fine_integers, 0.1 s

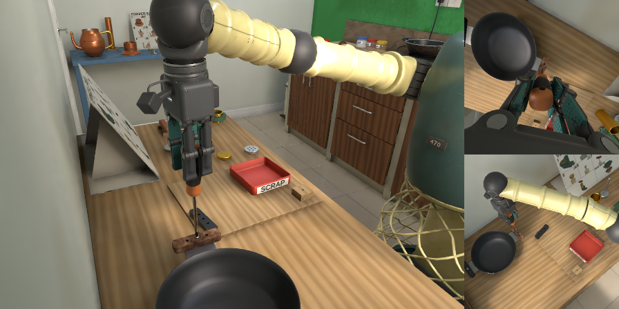R 946 79 248, -1 0 -100, 16 -99 0, 31. Base. Camera 1088 576 531, -36 -81 -46, -92 40 0
94565,7910,24846,31290,2473,-164,3081,0,0,0

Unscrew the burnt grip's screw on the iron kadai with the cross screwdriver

94556,8027,24615,31128,2686,-102,0,-17,1,0
